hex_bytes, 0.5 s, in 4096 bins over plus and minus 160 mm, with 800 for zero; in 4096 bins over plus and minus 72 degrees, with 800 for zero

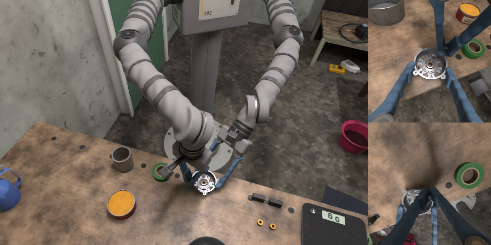R 21 686 352, 0 100 0, -82 0 57, 2. L 83 704 371, -52 69 -50, -69 0 72, 67. Camera 727, 0 77 64, 100 0 0

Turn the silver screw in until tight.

8057FE801806802E8BFFF800800800800800800889
